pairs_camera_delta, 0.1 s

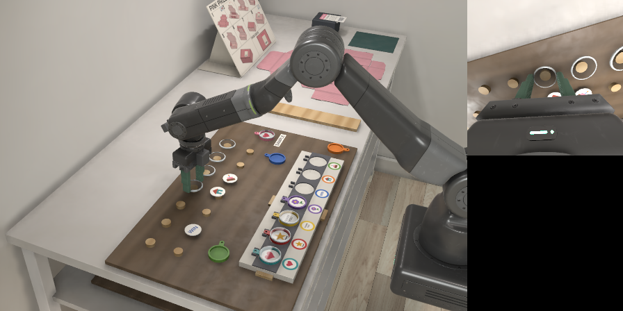R -109 73 1390, -2 82 57, 54 -47 70, 48. Base. Camera 886, 2 -83 -56

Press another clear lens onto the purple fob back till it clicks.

position x=+4 y=-12 z=-9 grip=-9 | base forward=+0 left=+0 turn_left=+0.0
